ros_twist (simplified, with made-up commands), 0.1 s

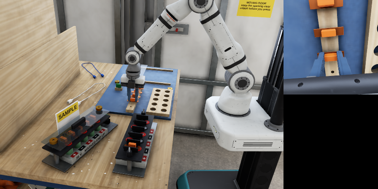R 548 -62 46, 0 0 -100, -98 20 0, 25. Camera 550 1066 667, -4 -88 -47, -100 3 2

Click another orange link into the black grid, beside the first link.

twist: {linear: {x: -0.004, y: 0.079, z: 0.130}, angular: {x: 0.00, y: 0.00, z: 0.00}}
gripper: {position: 0.000}
